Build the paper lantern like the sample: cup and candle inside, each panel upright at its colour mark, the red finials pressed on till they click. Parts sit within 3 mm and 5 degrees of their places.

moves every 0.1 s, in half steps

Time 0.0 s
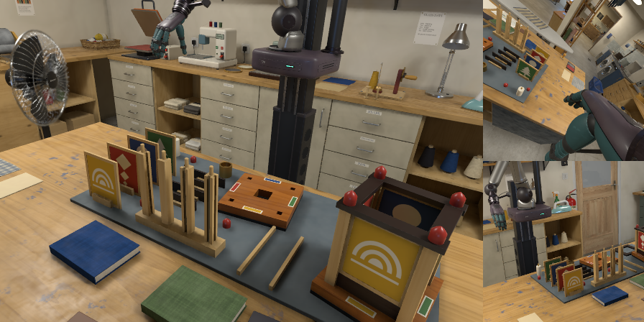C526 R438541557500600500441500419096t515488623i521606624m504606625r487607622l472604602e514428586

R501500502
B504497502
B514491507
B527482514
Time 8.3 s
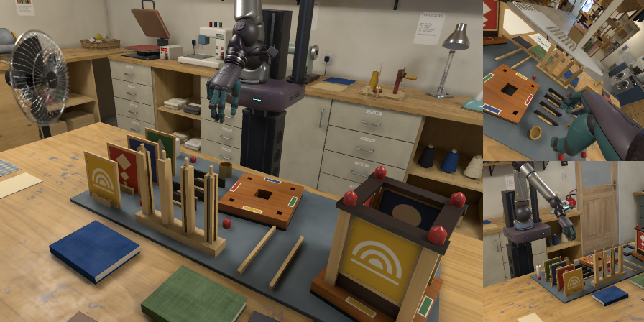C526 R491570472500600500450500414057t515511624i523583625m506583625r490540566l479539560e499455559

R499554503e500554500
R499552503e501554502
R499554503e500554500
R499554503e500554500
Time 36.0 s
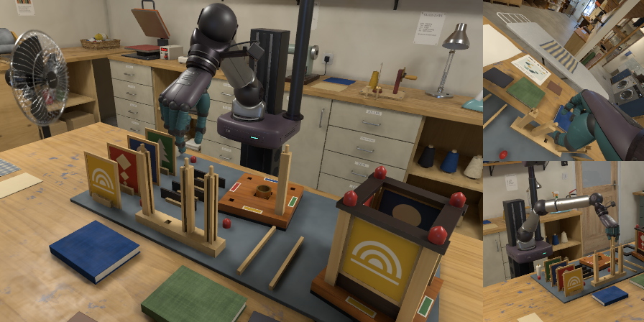C526 R475561397500600500451500413021t515522624i515572626m506544574r490540566l478538559e480521510

R489568500
R497568503e480510499
R500556504
R500544504500500500500
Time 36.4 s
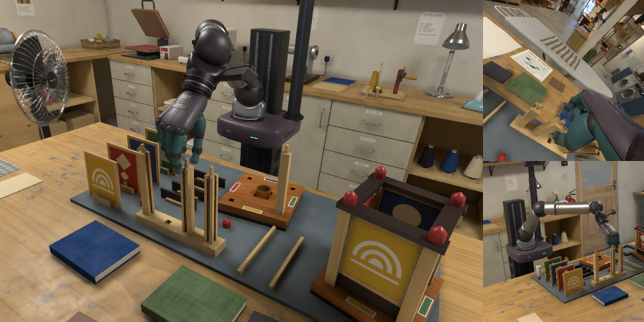C526 R474572396500600500451500413021t515522624i515572626m506544574r490540566l478538559e476522511

R499524503
hold
hold
hold
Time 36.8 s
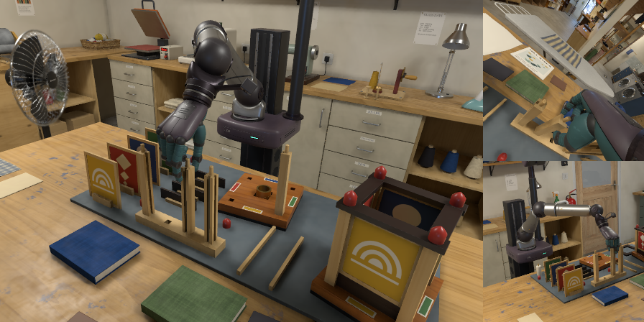C526 R474576396500600500451500413021t515522624i515572626m506544574r490540566l478538559e476523511

hold
Rt500505500i500493500
hold
Rt500505500i500493499
Rt500504500i500493499
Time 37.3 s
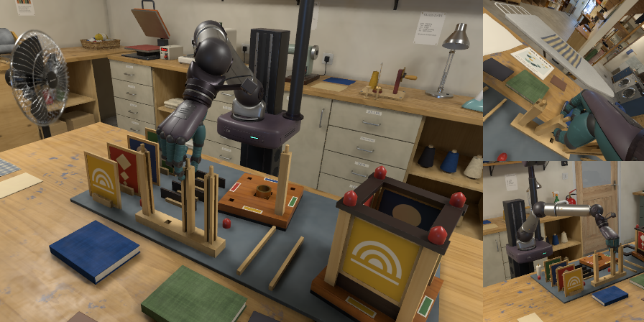C526 R474576396500600500451500413013t515527624i515566626m506544574r490540566l478538559e476523511

Rt500504500i500494500
Rt500504500
Rt500502500i500497500
Rt501504499i501496498m500500499
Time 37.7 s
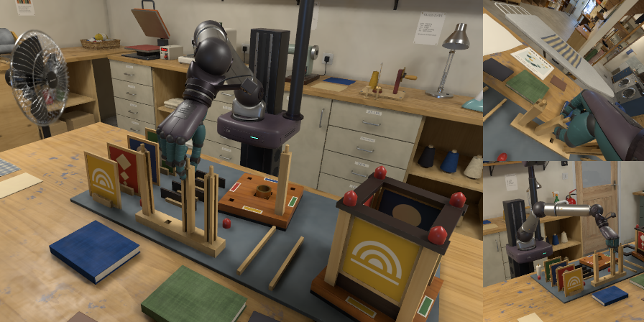C526 R474576396500600500451500413008t515529625i515561626m506544575r490540566l478538559e476523511

Rt501508498i502491497m500500497r500500498l501501498
Rt501511496i502489496r500500497
Rm500500497r500500497l501501497
Rt500511497i501489497m500500497r500500497
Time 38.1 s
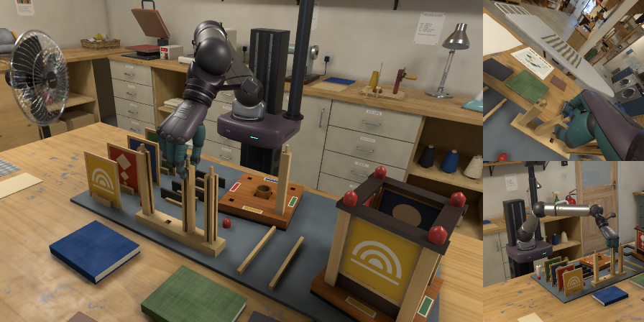C526 R474576396500600500451500413007t515530624i516560625m506544571r490540563l479540557e476523511

Rt501511497m500500497r500500497l500500498
Rm500500497r500500497l500500498
hold
Rm500500497r500501497l500501498
hold
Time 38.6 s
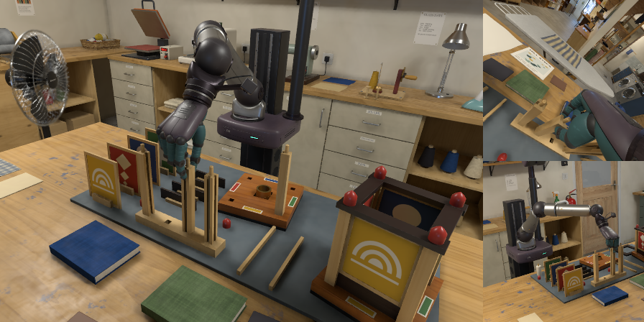C526 R474576396500600500451500413007t515530624i516559625m506544568r490540560l479540554e476523511

R499488503m500500497r500501498l500501498
R500476504
R502456506m500500497r499501498l500501498
R507440508
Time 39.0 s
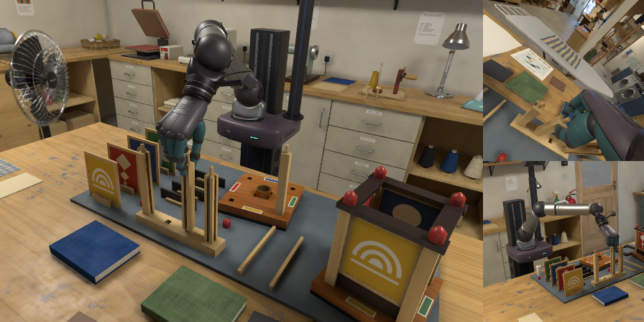C526 R474573396500600500451500413007t515530624i516559625m507544564r490542557l478541552e476522511

R523436519499498503500
R541442531498498505500
R570460554497496510500e520448544
R593474570496496512500e527438556
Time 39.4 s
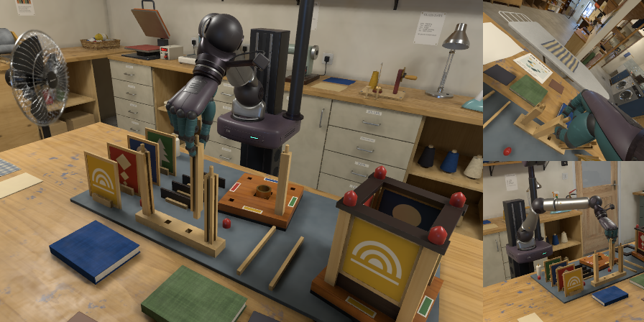C526 R480563400497600499452498412007t515530624i516560625m507544563r490542556l478542551e480517515

R613486581497494514500e535432564
R623490588495494515500e545434563
R629494592495494515500e551440561
R629494594495494515500
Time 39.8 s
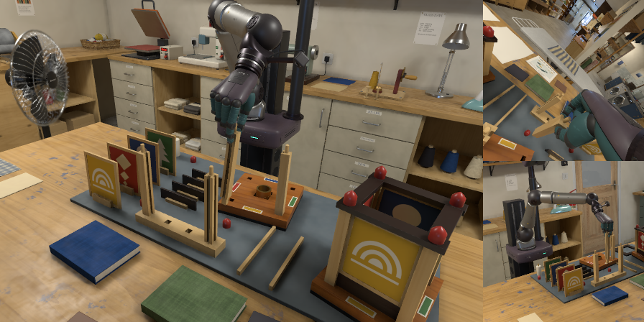C526 R499562414489599496455492411007t515530624i516560625m507544563r490542556l478542551e486505526

R629494594495494515500
R627494593495494515500
R627494593495494515500
R627498593495494515500e549478530
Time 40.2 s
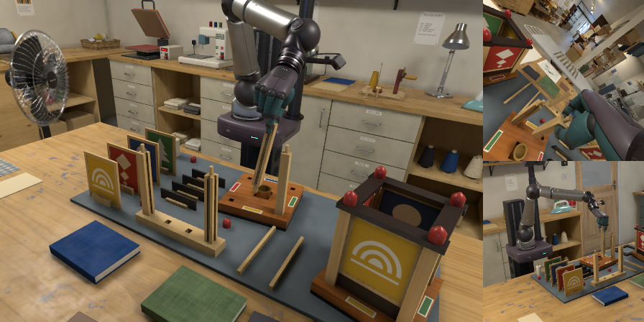C526 R521561428481598493459485410007t515530624i516560625m507544563r490542556l478542551e496498535

R625508589495494515500
R620522587495496515500
R606534575495496513500
R587538564496496510500
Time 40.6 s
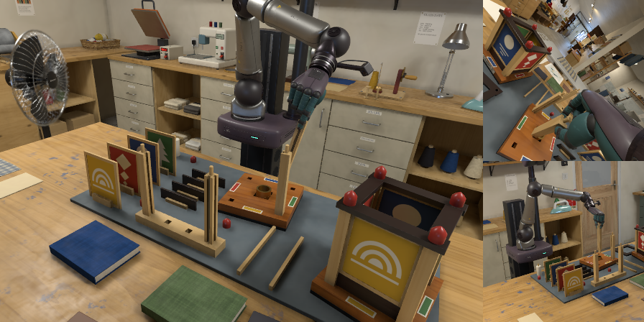C526 R541564442472596489463479409007t515530624i516560625m507544563r490542556l478542551e504496537

R562532546
R542524533500498504500
R523512519
hold
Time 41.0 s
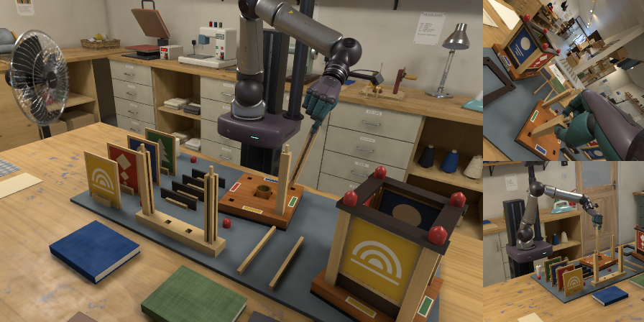C526 R549568448469594488465477409007t515530624i516560625m507544563r490542556l478542551e507497535

hold
hold
hold
hold
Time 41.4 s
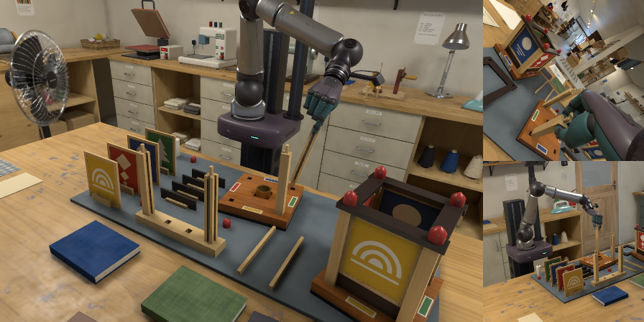C526 R550569448469594488465477409007t515530624i516560625m507544563r490542556l478542551e508497535

hold
R499498503494500502500
R497498503492498506500
hold
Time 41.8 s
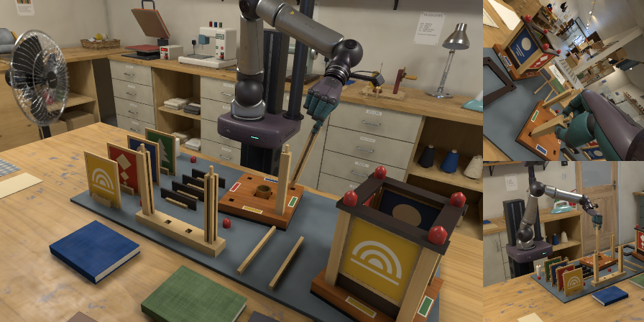C526 R550569448469594487466476409007t515530624i516560625m507544563r490542556l478542551e508497535

R500500504
R502506504
R504510505
R509510507
